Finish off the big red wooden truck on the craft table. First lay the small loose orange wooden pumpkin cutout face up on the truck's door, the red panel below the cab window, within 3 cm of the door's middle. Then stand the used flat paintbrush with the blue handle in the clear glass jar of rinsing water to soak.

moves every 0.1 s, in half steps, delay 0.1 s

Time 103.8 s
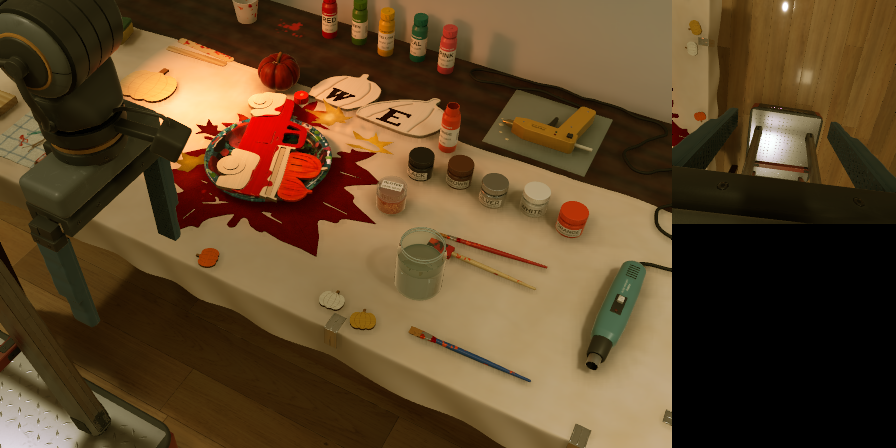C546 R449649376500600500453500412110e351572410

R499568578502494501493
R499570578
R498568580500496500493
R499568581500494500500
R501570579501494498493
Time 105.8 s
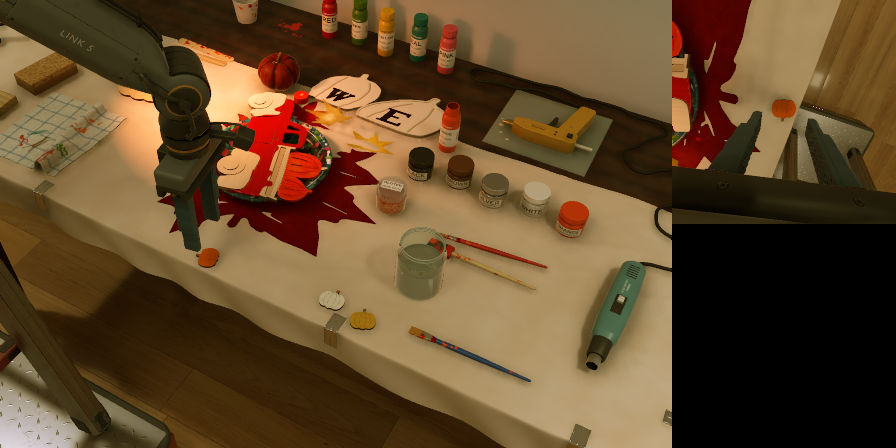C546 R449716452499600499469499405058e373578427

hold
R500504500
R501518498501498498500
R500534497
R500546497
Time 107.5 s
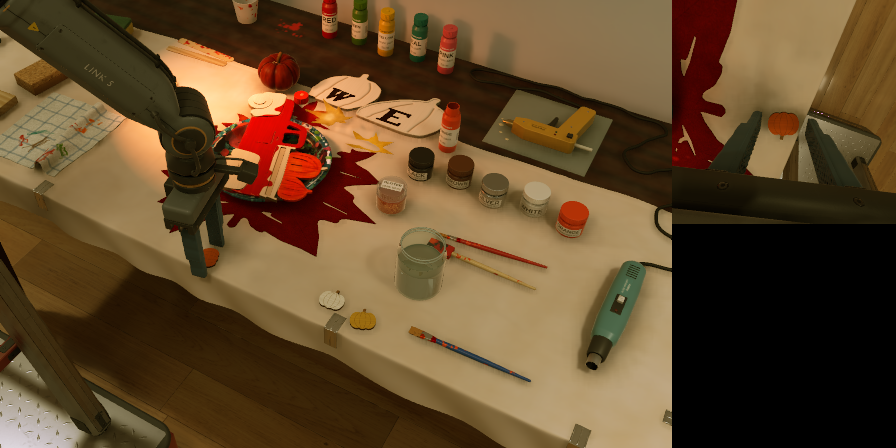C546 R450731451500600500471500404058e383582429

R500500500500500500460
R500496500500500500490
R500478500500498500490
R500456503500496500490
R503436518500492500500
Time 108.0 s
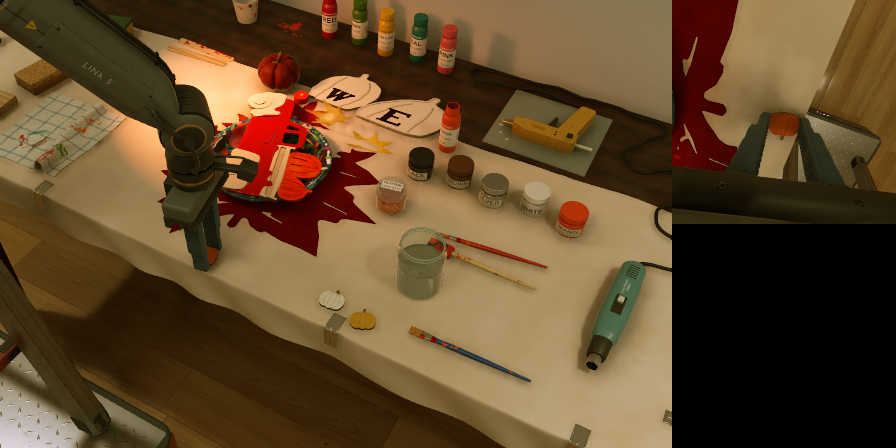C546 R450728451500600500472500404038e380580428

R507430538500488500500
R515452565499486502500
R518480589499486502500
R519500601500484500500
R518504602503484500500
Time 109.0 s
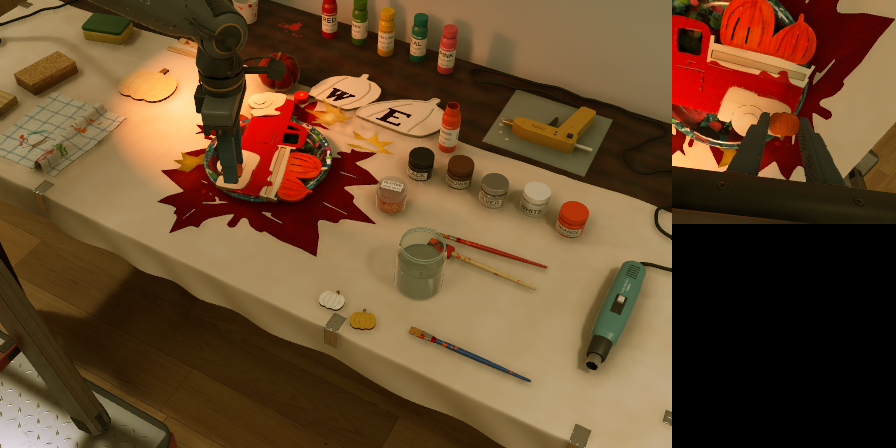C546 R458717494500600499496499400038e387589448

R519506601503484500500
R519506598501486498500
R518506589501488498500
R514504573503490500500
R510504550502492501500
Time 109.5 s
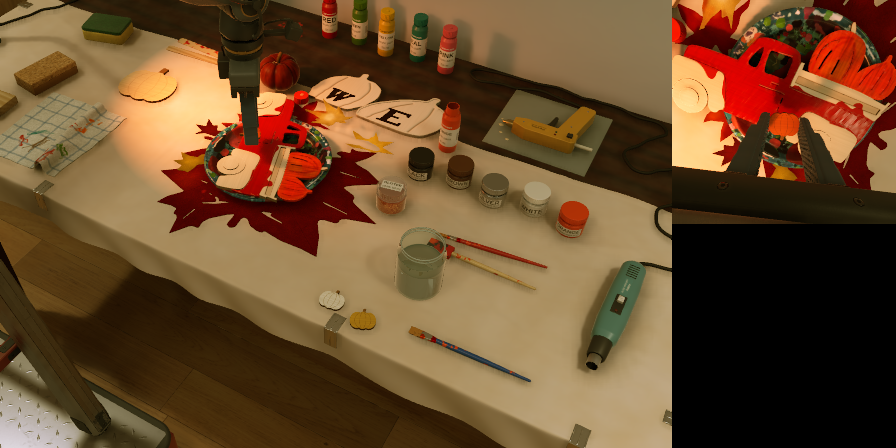C546 R464719519500600499509499400038e393599461

R505500525
hold
R500500500501500498500
hold
hold
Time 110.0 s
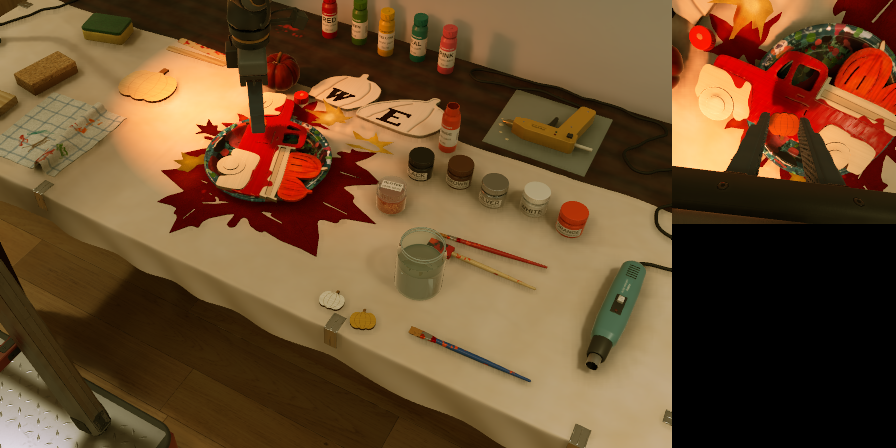C546 R465719524500600500512500401038e394601463

R500516500
R501532498
R501532498
R500518500500500500516
R500508500
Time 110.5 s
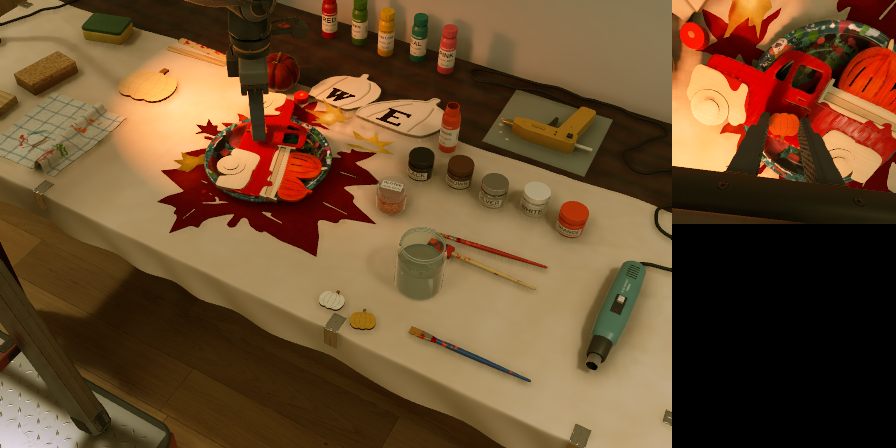C546 R465724524500600500512500401038e395603464

hold
hold
hold
hold
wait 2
R503476497503500497500
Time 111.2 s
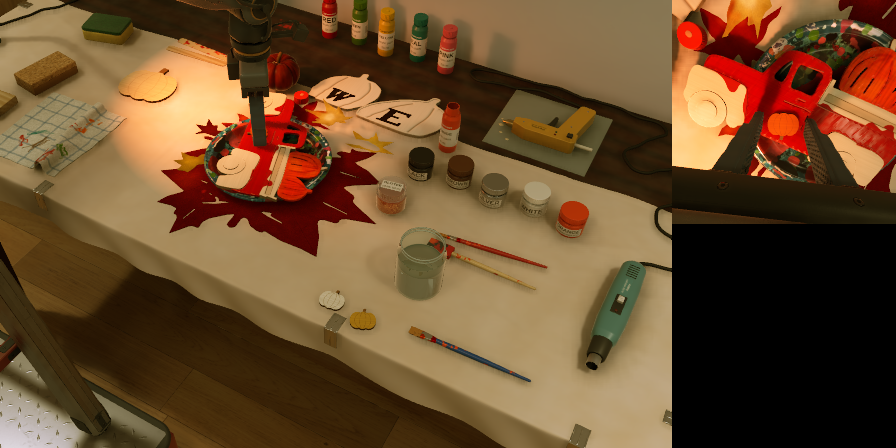C546 R465725524500600500512500401054e395603465

R507450495504502495500
R513422488506504492500
R521410478508506491500
R533406465509506489500
R543418453505508491497
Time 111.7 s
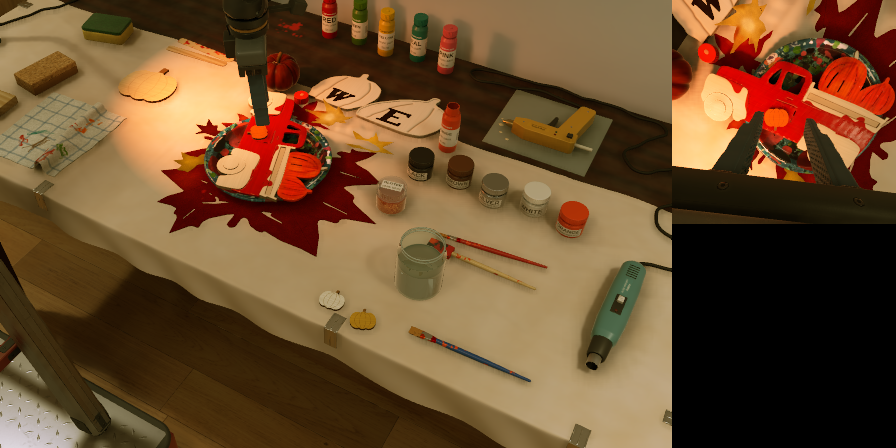C546 R469706520507600506509505401054e389593455

R554446433501512496500
R563474420498514499494
R568494411497516500500
R567496412496516502497
R568498411496514502500
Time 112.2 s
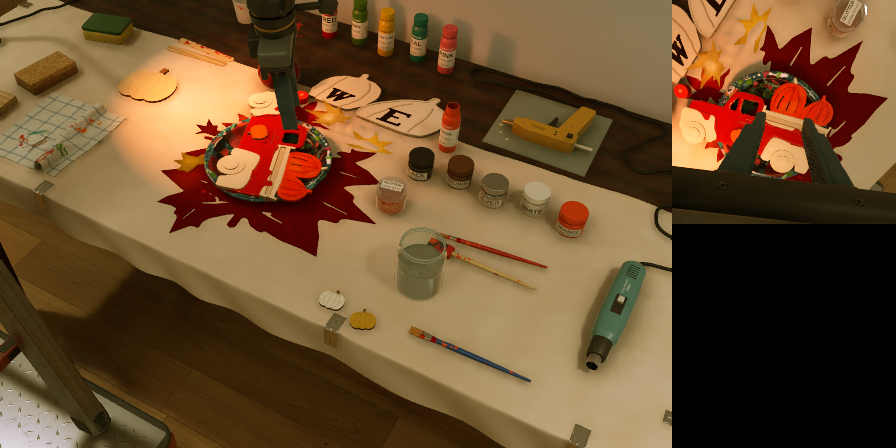C546 R486698499509599504496505400045e393592447

R568498411494514500500
R568498411496514499500
R567500412496514499495
R568498411496514499500
R568498414496514499497
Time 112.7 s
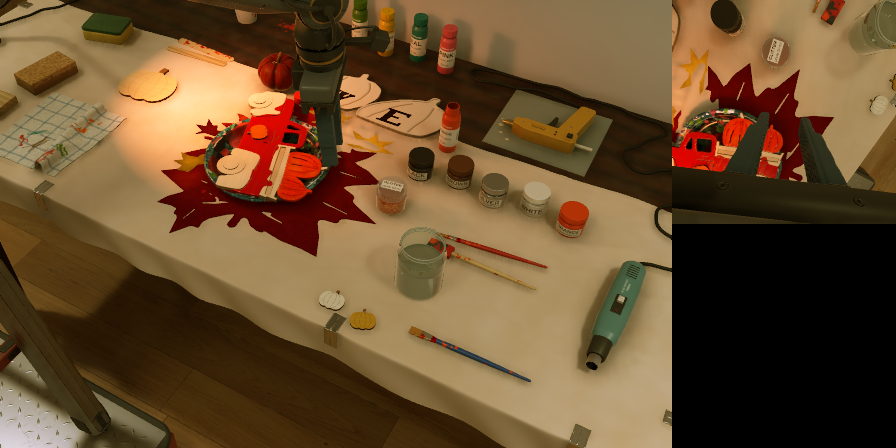C546 R504697475509600500483501401040e403597439

R568498414498514499500
R570498412497514497497
R568498411497512497500
R567498412498512496497
R568498411497512495500
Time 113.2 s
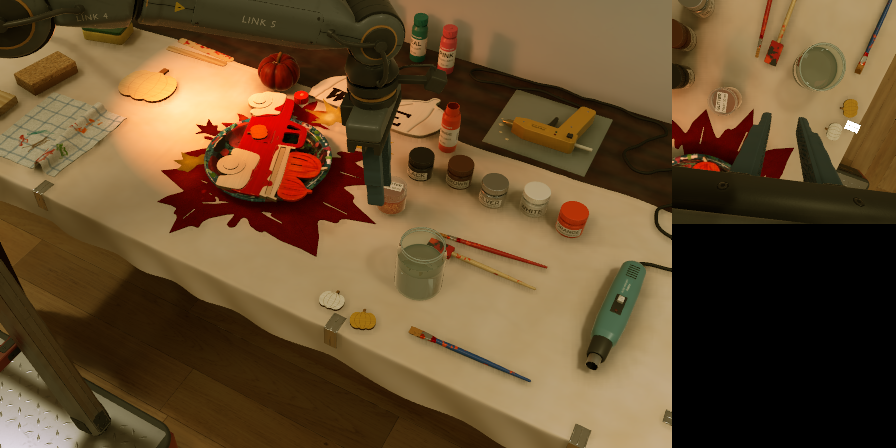C546 R522697451510599497471500404031e414605431

R570498412497512495500
R570502412497512495500
R570502412498510493494
R568512414498510493500
R567524415498510493500
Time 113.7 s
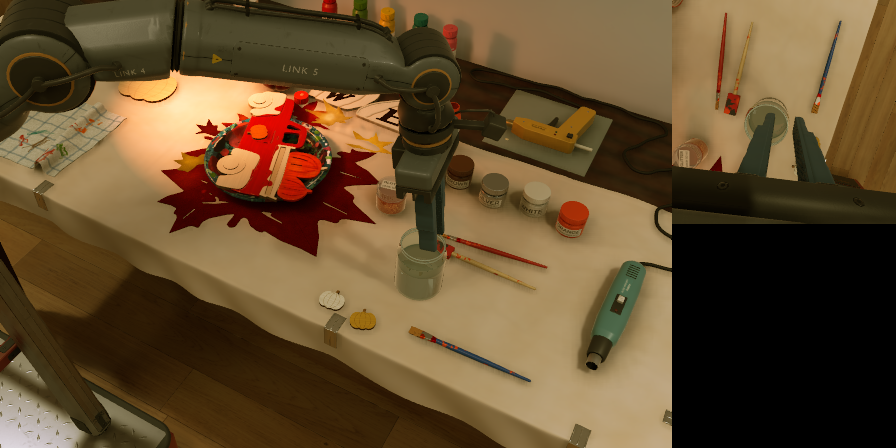C546 R540698428514599494461500408025e426619423

R563540420497510495500
R561550423497510495500
R556562432497508495500
R546566442497506495500
R534560458498504496500
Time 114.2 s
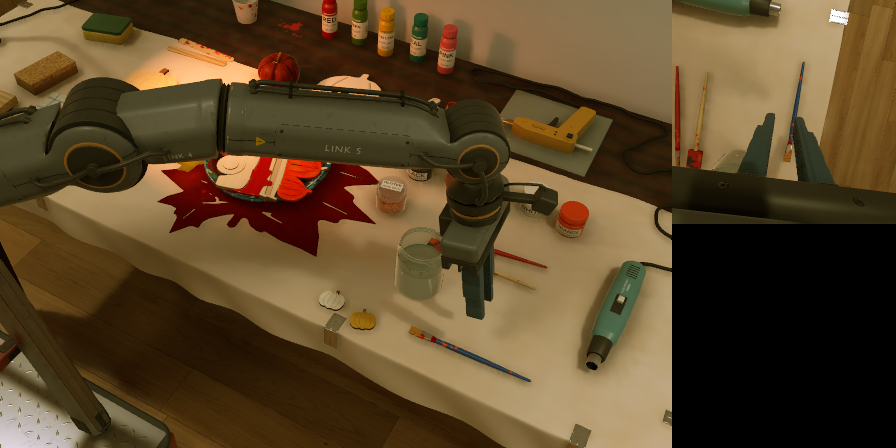C546 R555712408517598491454499411025e438643415

R523544470500504497500
R513522488500502497500
hold
R500496500
hold
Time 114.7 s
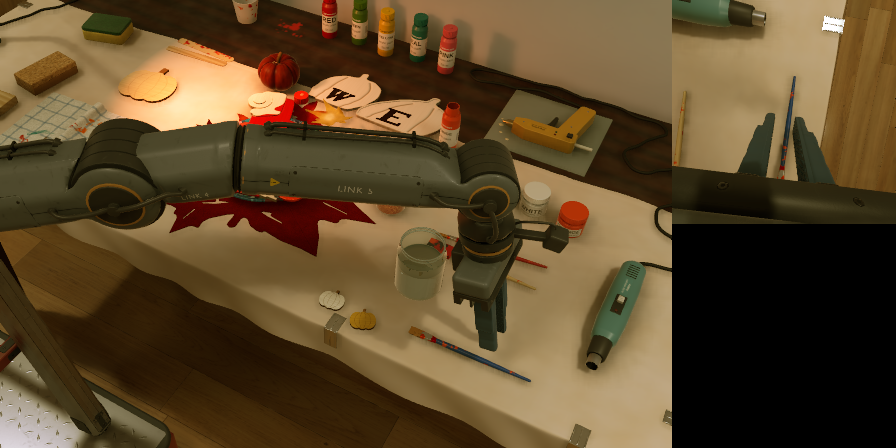C546 R558717405518598490453500412025e440650413

hold
R508510488498500496500
R514522478497498495500
R511536478
R505548488498500499500
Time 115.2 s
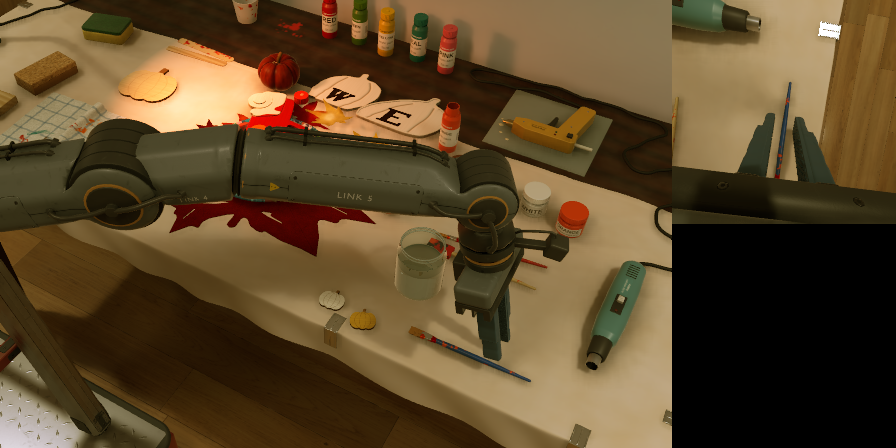C546 R560722401520597489454500411025e440651412

R503544497
R500534500
R500524500
R500516500
R502510501
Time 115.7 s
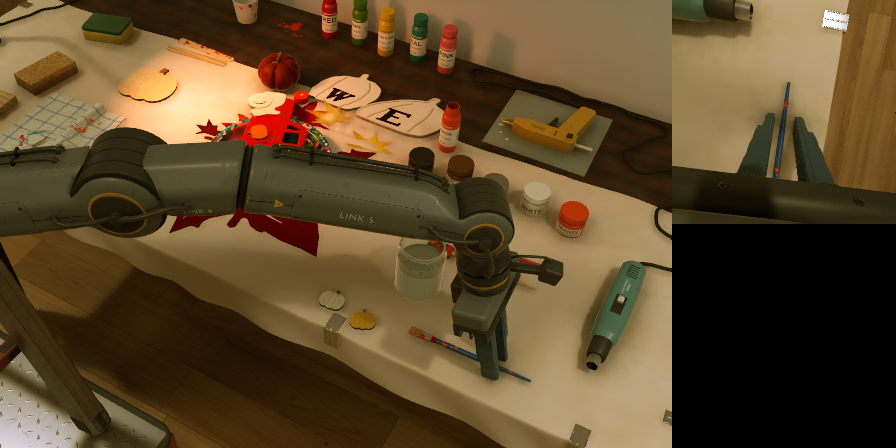C546 R560730400521597489453500412024e440652412

hold
hold
R500504500500500500492
R500500500500500500476
hold
hold
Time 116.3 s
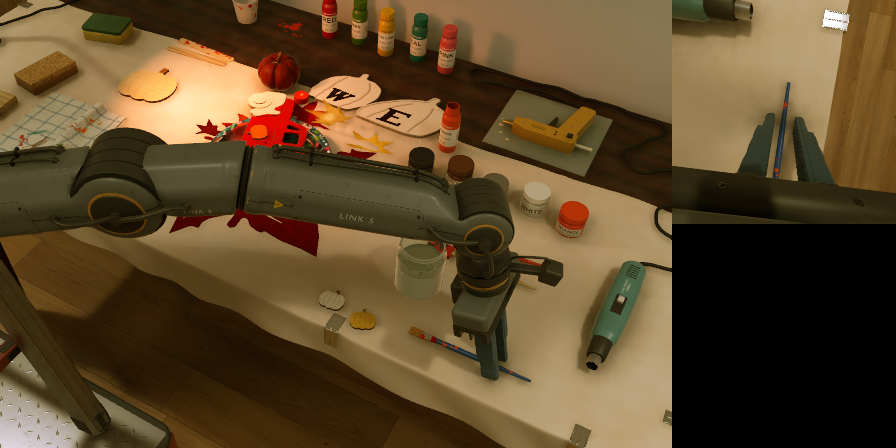C546 R560730400521597489453500412025e440652412

hold
R500500500
hold
R500496500498500499500
R497478497494504498500
R495454496490510497500
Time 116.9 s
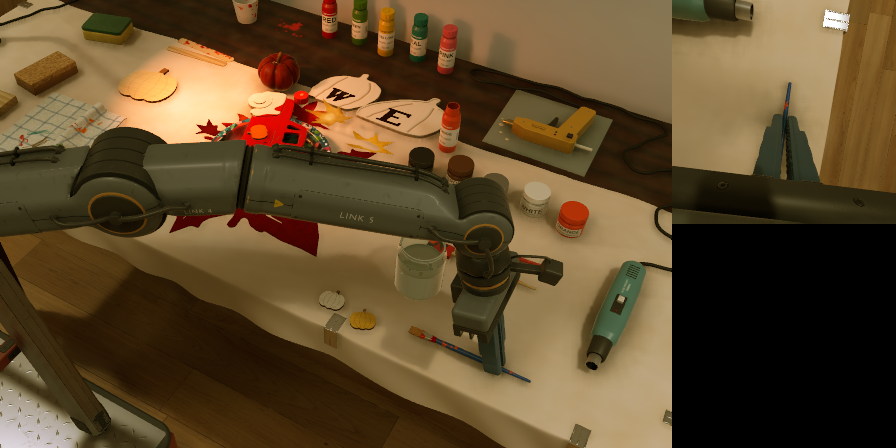C546 R560729400521597488453499412007e440650412

R492426494484516494500
R489410491478520492500
R487402494475520489500
R486410498474520488500
R486418504475520486500
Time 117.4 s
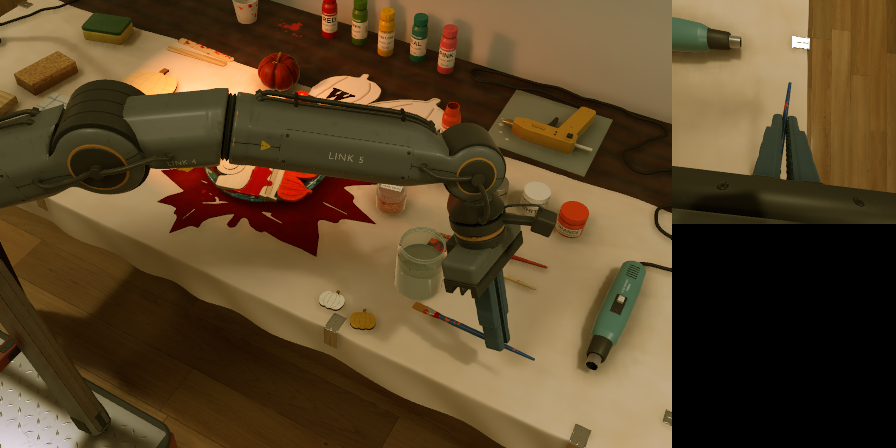C546 R557708399525591468439489421007e434634419

R485426511473520485500
R486436514475518484500
R487444518477514483500
R490458515482510487500
R493472515487508491500
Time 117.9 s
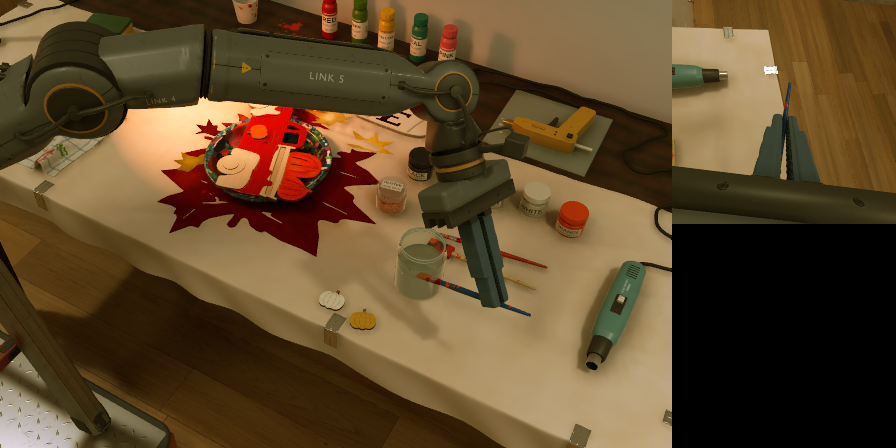C546 R554691402530578445426483435007e428624428

R496486507
hold
R500500500500500500500
hold
R500498500498500499500
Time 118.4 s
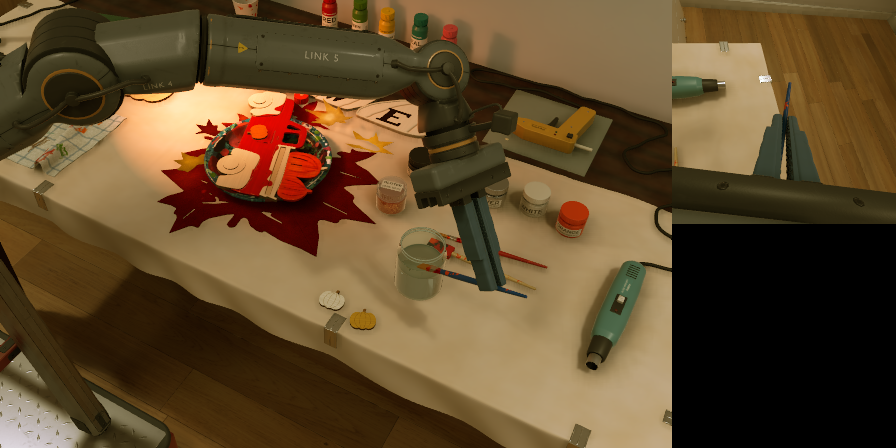C546 R553688404531575441424482438007e428624429

R496492505494502495500
R491482513489504491500
R488472524483506486500
R487464531478506479500
R485462540477504475500
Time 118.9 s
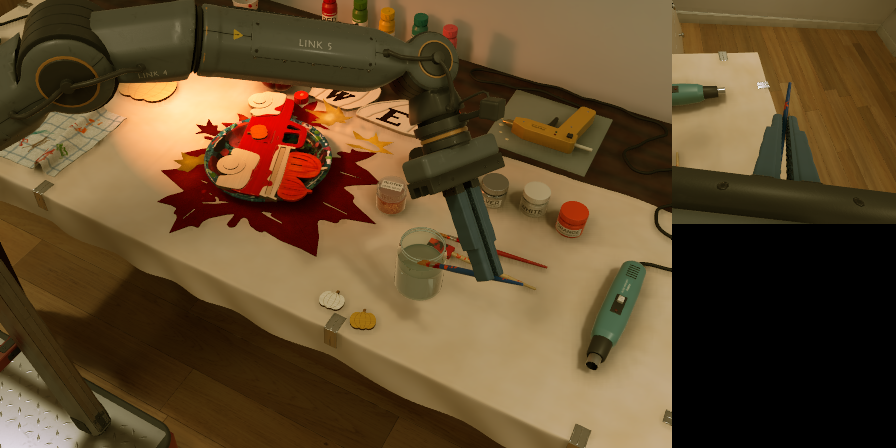C546 R551684407535566433420483442007e424620434

R483460541475502474500
R484464544478500473500
R484468547479498472500
R481476547479494472500
R481488547482490472500
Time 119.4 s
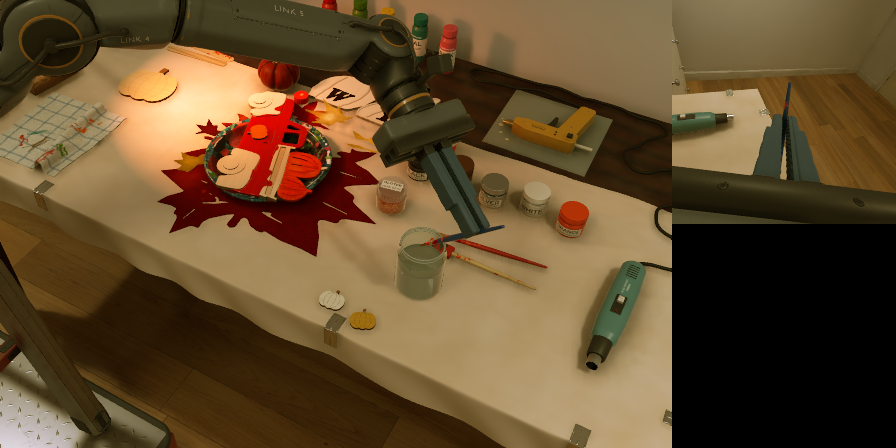C546 R547675419548540422417492445007e417613443

R481512544487490476500
R483536538490492484500
R486556525494496492500
R487564515
R490572512
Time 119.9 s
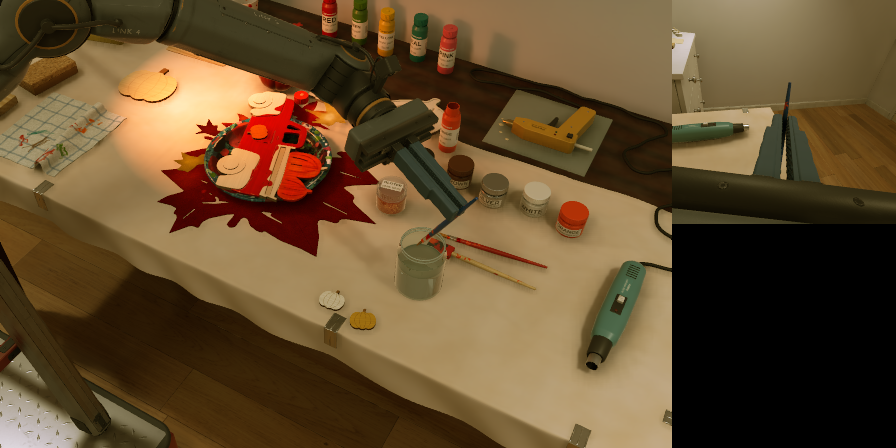C546 R543682428558524422420499440007e417615448

R490568512
R492556509
R495540506
R496528505
R497520503
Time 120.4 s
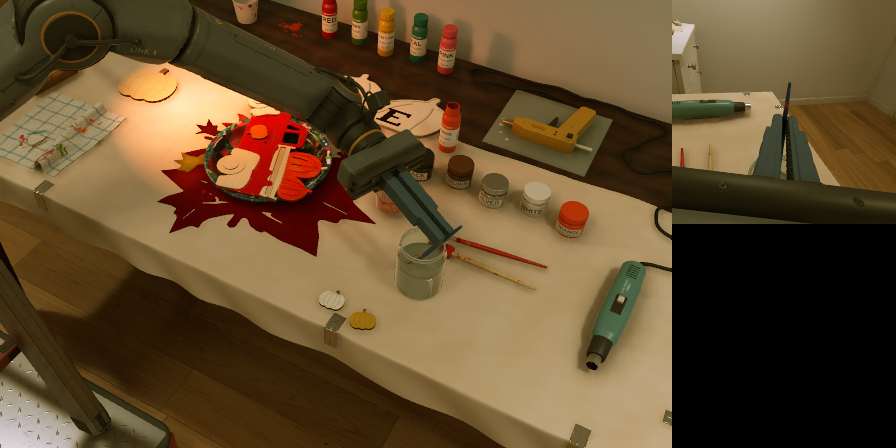C546 R541697431558524422420499440007e420621451

R499512502
hold
hold
R498500499
R498500499501500498533
hold
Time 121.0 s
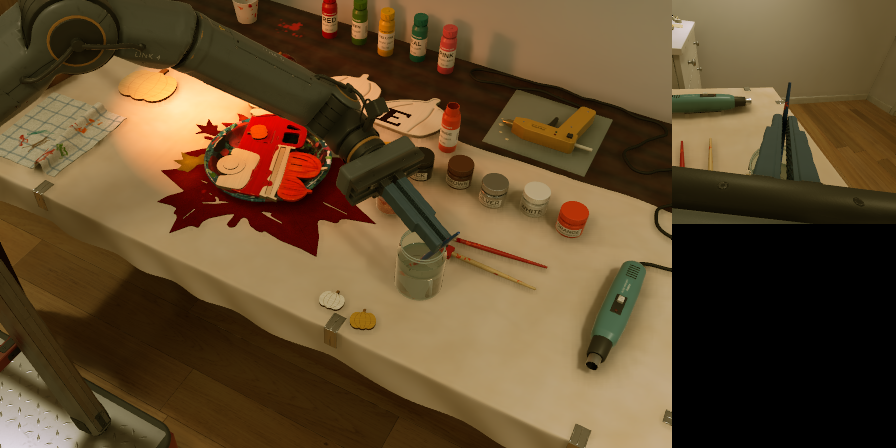C546 R540699431558524422420500440007e420622451

hold
hold
hold
hold
hold
hold
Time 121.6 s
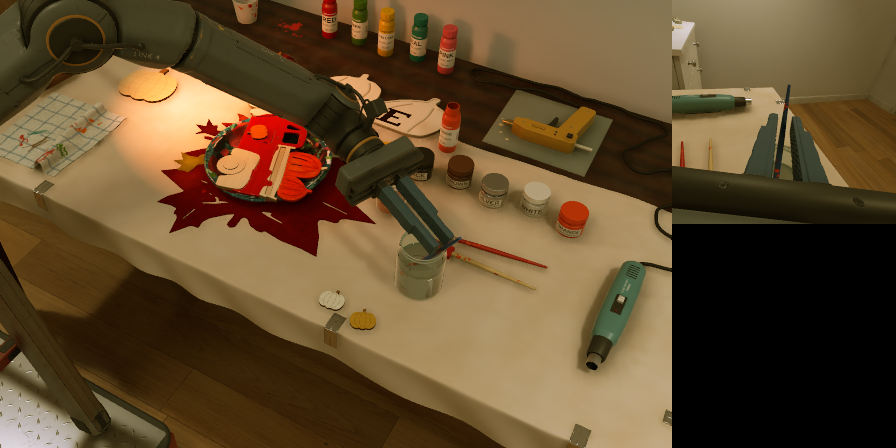C546 R540699431558524422420500440039e420622451

hold
hold
R497498503500500500510
R491492513
R482484524500500500513
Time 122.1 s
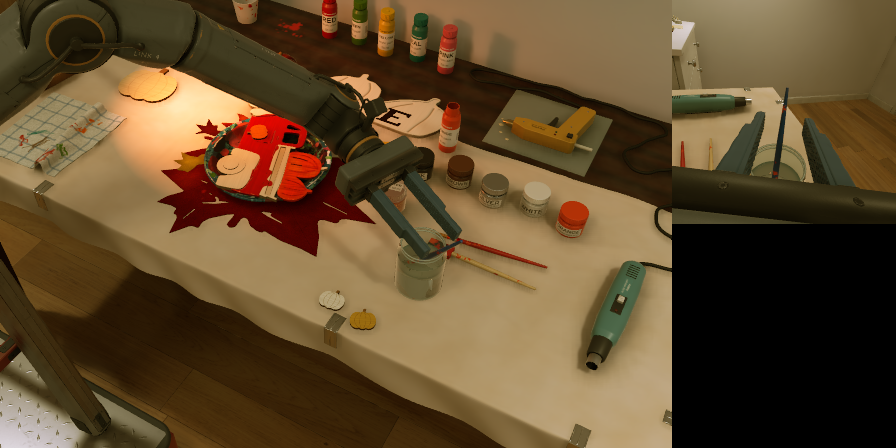C546 R539699432558524422420500440050e420621452

R472472536
R464460545500500500505
R465452547
R470452538
R478460529
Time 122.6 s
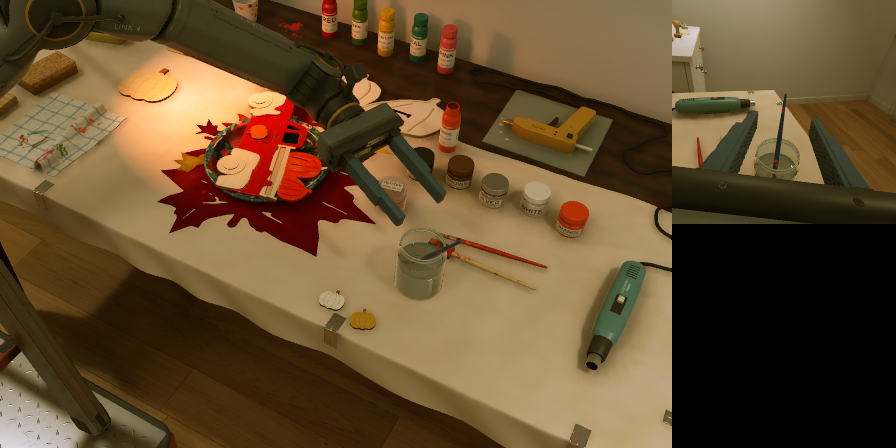C546 R531688443558524423420500440068e412614456

R485472521500500500500
R492486509
R496494502500500500503
R500498500
hold
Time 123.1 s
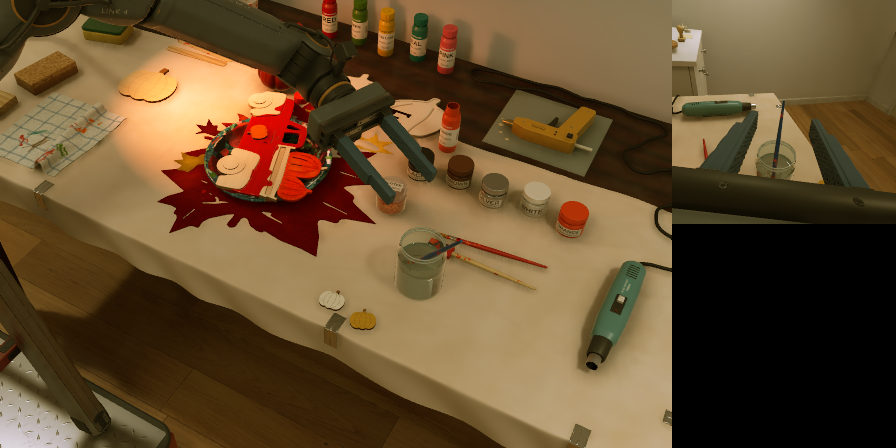C546 R529685446559524423420500440068e410612456

hold
hold
hold
hold
hold
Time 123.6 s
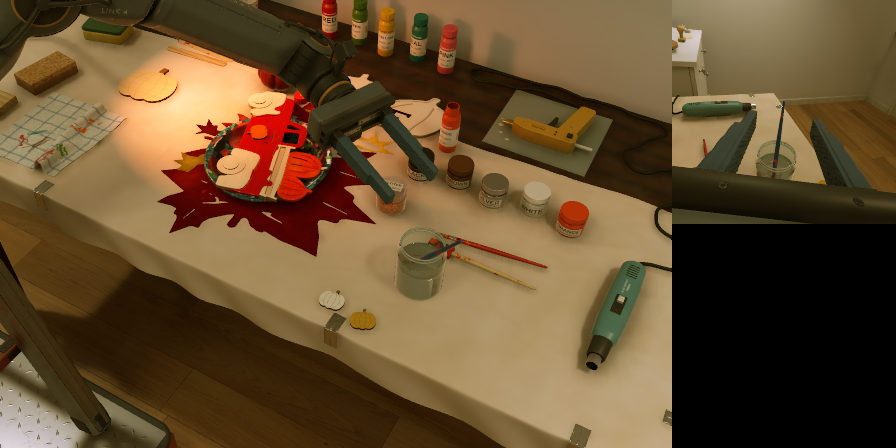C546 R529684446559524423420500440071e410612456

hold
hold
hold
hold
hold
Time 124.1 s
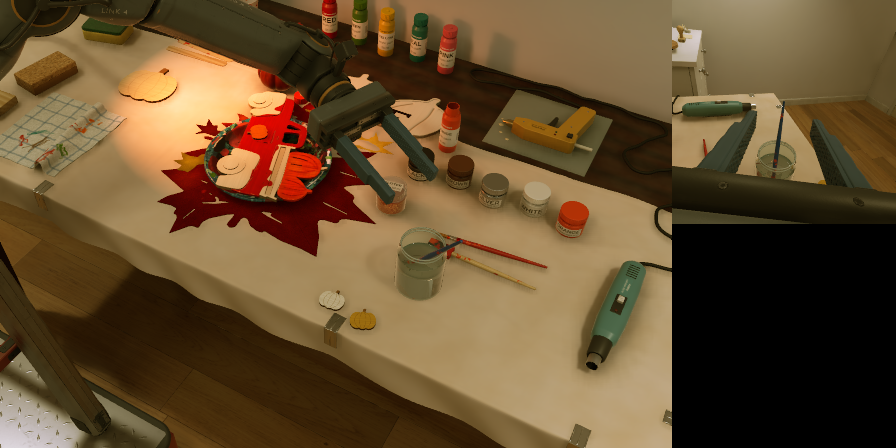C546 R529684446559524423420500440071e410612456

done
